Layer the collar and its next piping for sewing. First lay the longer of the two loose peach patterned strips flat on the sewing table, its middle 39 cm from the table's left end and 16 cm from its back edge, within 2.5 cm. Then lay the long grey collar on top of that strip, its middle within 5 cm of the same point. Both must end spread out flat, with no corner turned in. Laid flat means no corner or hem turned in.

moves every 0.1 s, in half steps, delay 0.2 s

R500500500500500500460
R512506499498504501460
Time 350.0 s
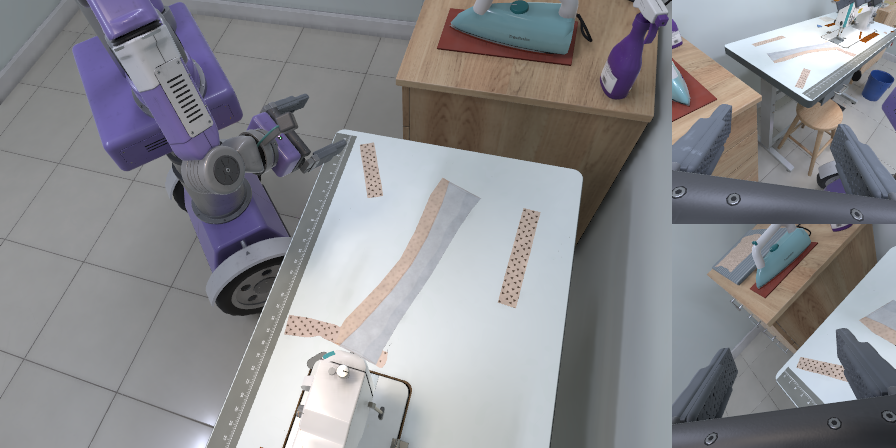C560 R471670396561541568558535426094e411588397 L462666542535536414406507465094e387603564

R533516497497510502460
R559530495492518506460
R583540489488526507460
R594546487486532508464
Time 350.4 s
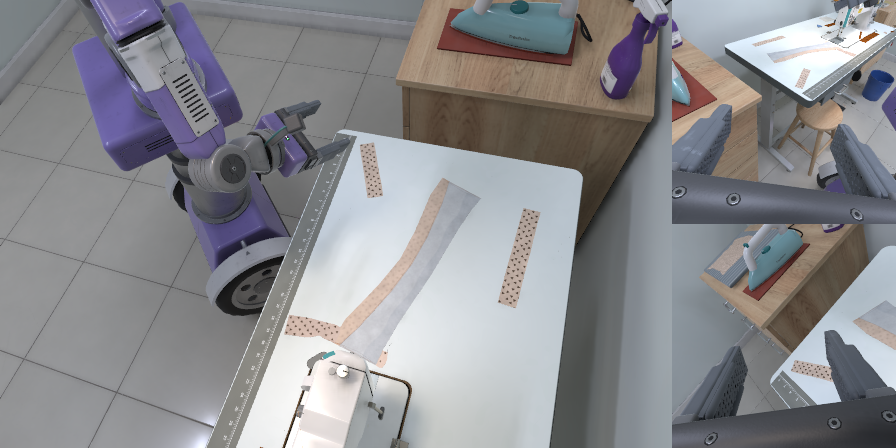C560 R480675395566546560550533420053e413589397 L462666542535536414406507465094e387603564

R599550487486534508500
R599550487486536508500
R597548485485536509500
R596548486485536509500
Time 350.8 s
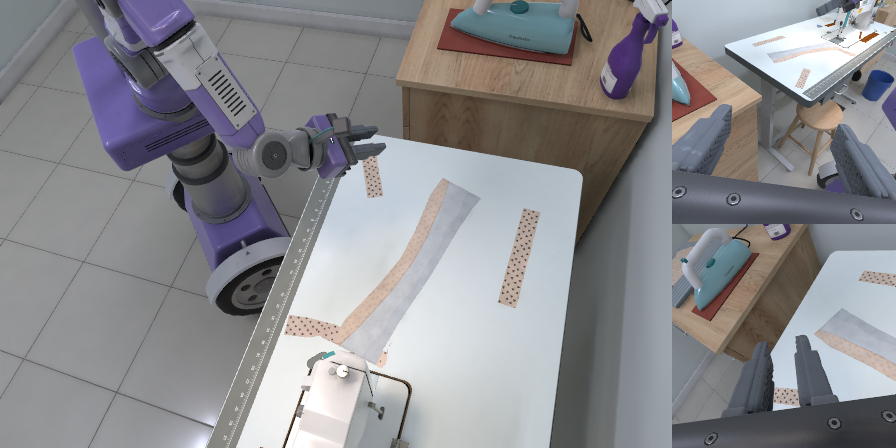C560 R499684392574553540530528409024e419592396 L462666542535536414406507465094e387603564

R595548485485536509500
R595548485485534509500
R595548485486534508500
R593548486486536508500
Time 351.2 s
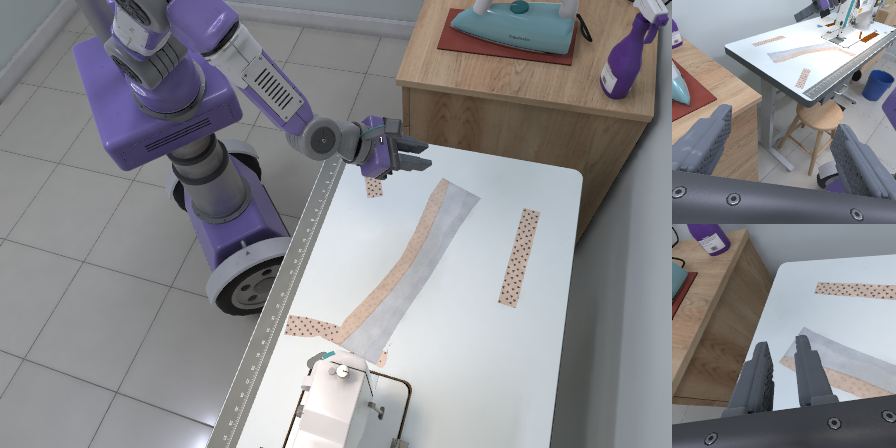C560 R519694389577562515504519402024e430599395 L462666542535536414407507465094e387603564

R591550487485536509500
R591550487485534509500
R590546486485532509500e600562612
R580534489488528507500e582564609
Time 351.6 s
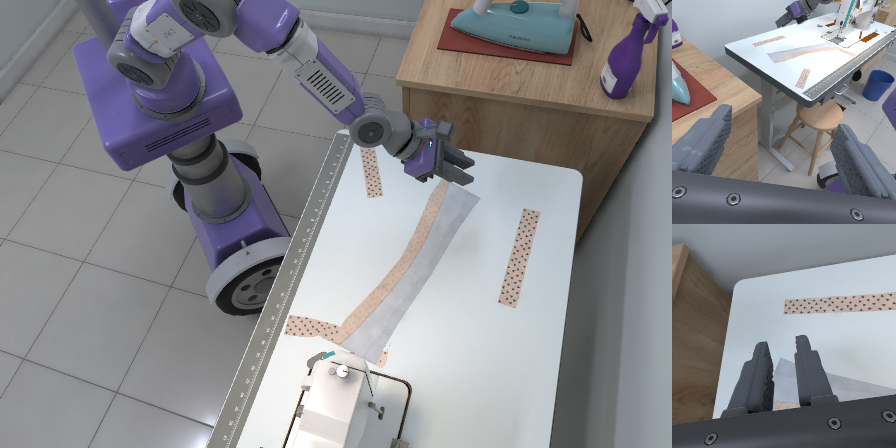C560 R539706386573568489478508403024e449609406 L462666542535536414407507465094e387603564

R562520495490520503500
R533512494493514501500
R515504496
hold
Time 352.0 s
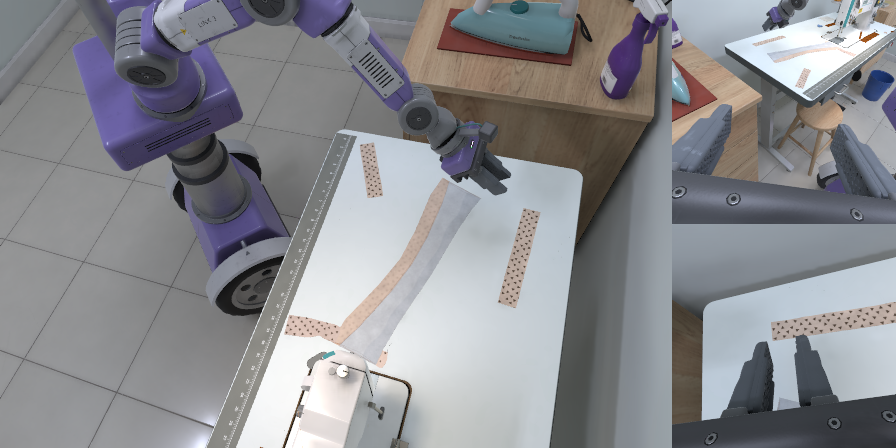C560 R552711384567569474463501407024e461621422 L462666542535536414407507465094e387603564

hold
R502502499
R511514494500500503500
R525528490501500504500
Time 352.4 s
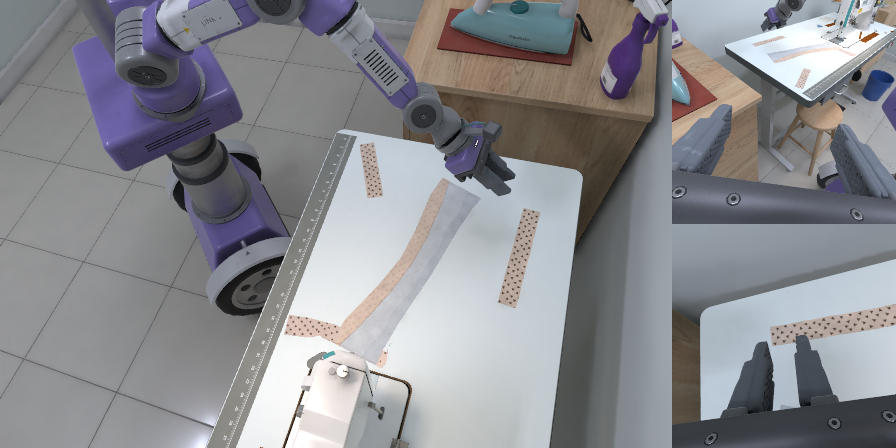C560 R553712384567569473462500408024e462622423 L462666542535536414406507465094e387603564

R540544486502498506500
R551556483503498508500e515586445
R552560482502500506500e512604440
R546556482502500506500
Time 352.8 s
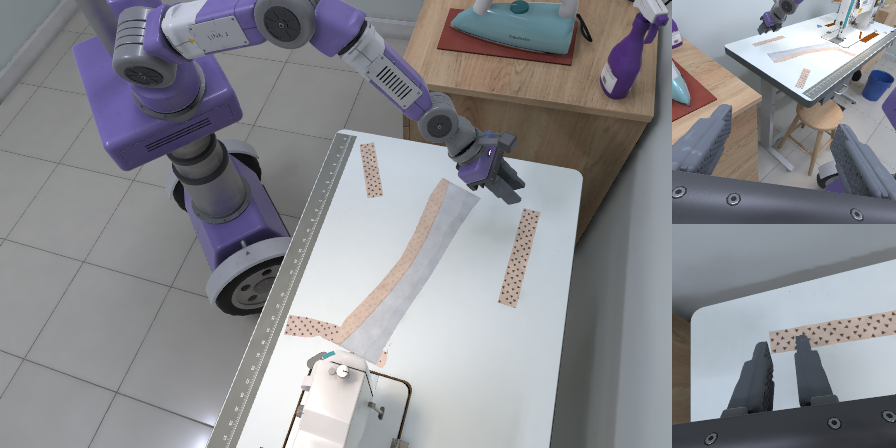C560 R562722382564573474463500407024e465634416 L462666542535536414406507465094e387603564

R528546483
R511538489
R506530501
R501526502
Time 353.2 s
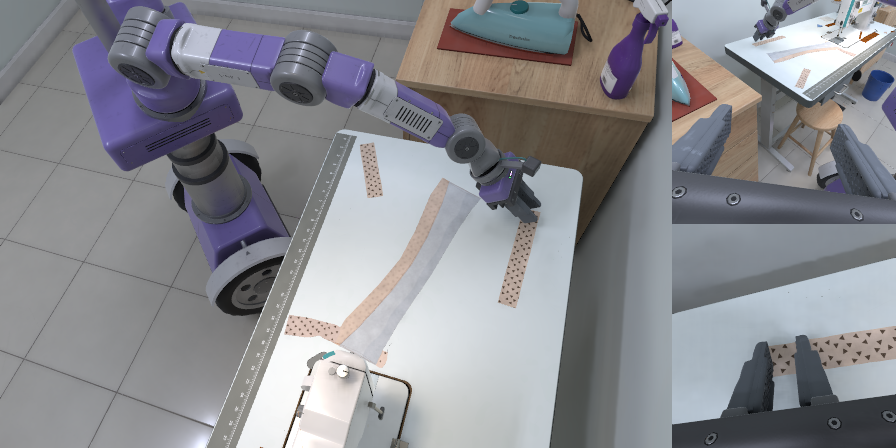C560 R567732379562574475463500407024e465654409 L462666542535536414406507465094e387603564

R501514502
R500506500500502500500
R500504500500502500490
R500504500501500502490
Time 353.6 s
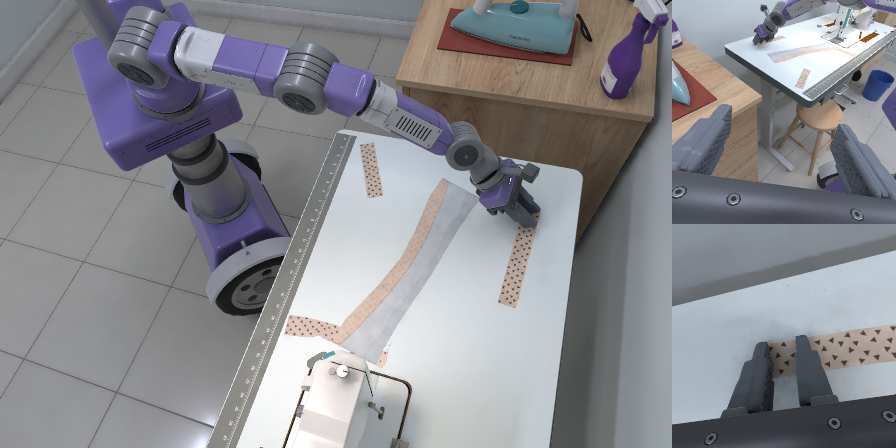C560 R567734379562574475462500407024e466657409 L461666542535536414406507465094e387603564

R500504500501500502490
R498504501500500500500
hold
R500504503500500500493
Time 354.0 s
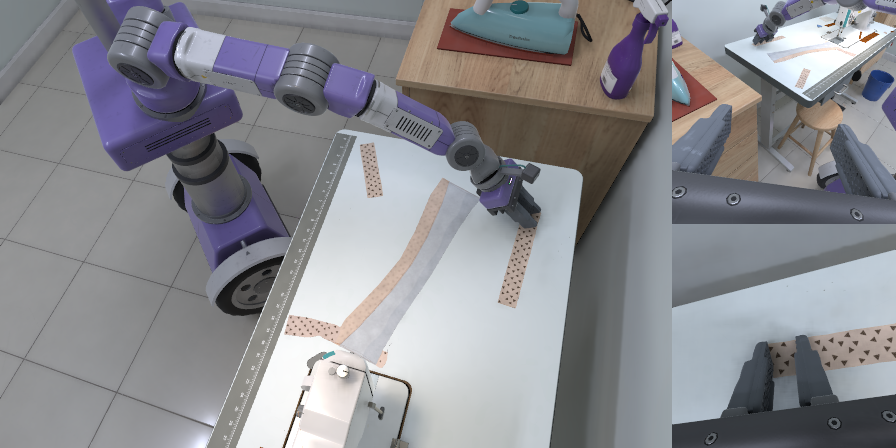C560 R567734379562574475462500407014e466657409 L461666542535536414406507465094e387603564

R500504500501500502493
R500504500501500502495
hold
hold
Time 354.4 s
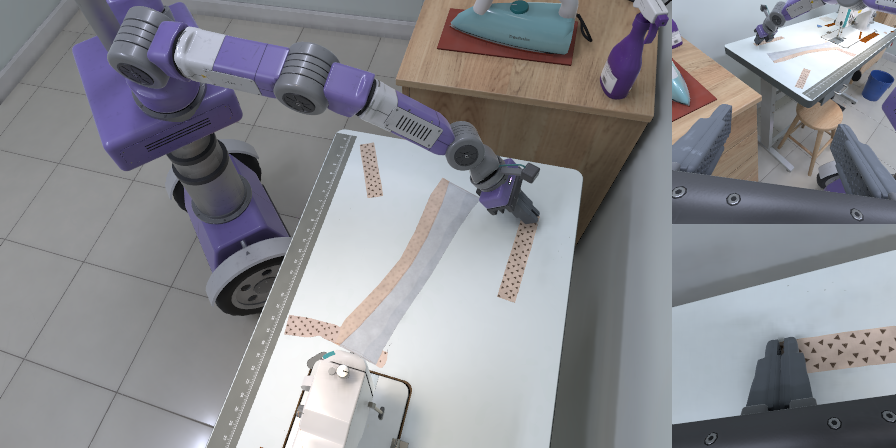C560 R567734379562574475462500407001e466657409 L461666542535536414406507465094e387603564

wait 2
R496484495
R493460488
R485432474500502500500
R473420462
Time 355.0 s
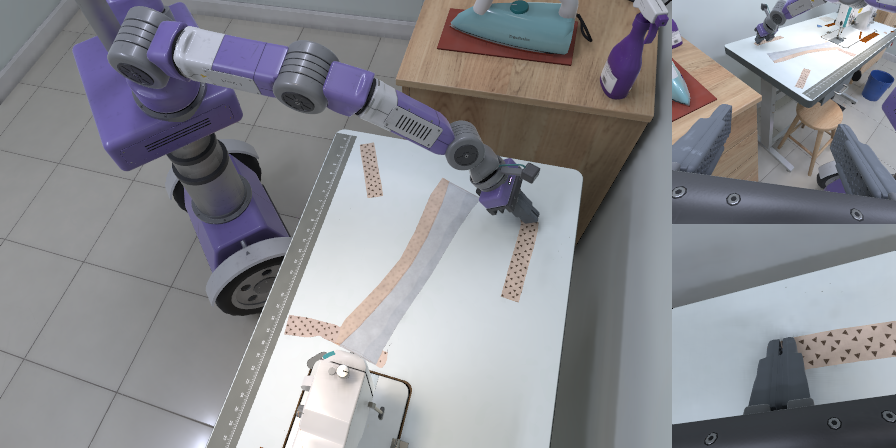C560 R567730377562574475462500407001e465653408 L462666542535536414406507465094e387603564

R465412451500504500500
R461414447500506500500
R460414445500506500500
R459416444501506502500
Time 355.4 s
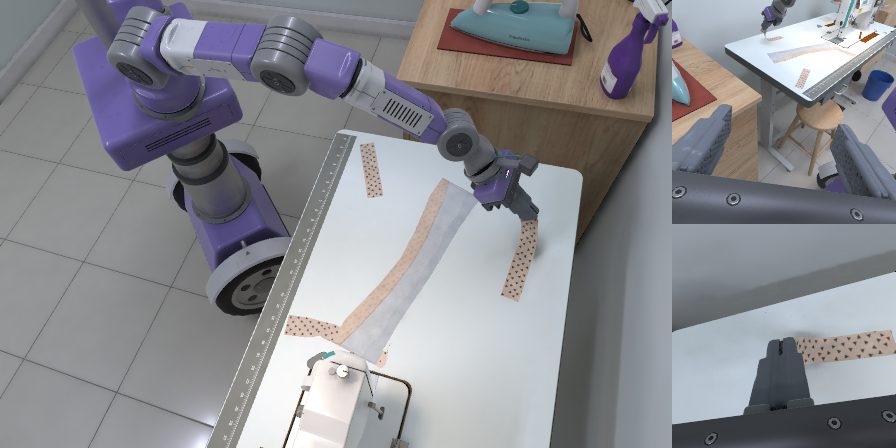C560 R559710366561574472459500409001e459635401 L462666542535536413406507465094e387603564

R456420440501506502500
R452426436500506500500
R448438429500506500500
R444450422500508500500
